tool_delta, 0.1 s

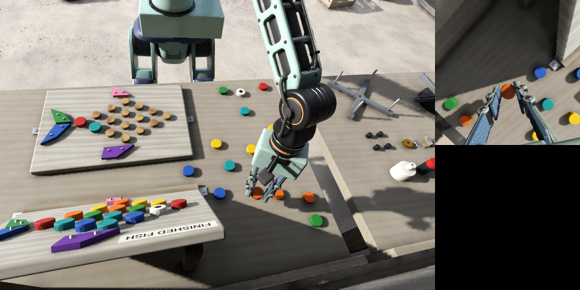R 174 561 241, -3 99 -12, -95 1 32, 30. Base. Camera 639, 11 83 55, 99 -13 0

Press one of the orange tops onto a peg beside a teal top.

R490554499499499500470 B500500500
